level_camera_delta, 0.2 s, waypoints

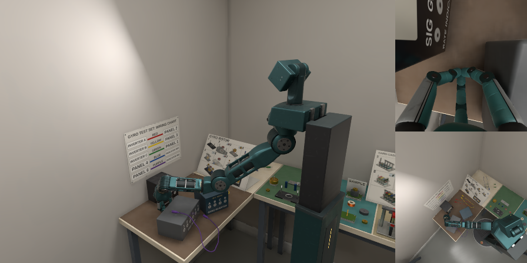R -220 834 1164, 0 99 17, 54 14 -83, 0, tips 0 -8 152, 7 4 152, -7 4 153. Base. Camera 867, -1 31 95, 100 4 0

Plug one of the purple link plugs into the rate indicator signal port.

R509501494500500500500t500504498i496498498m505497497 B500500500
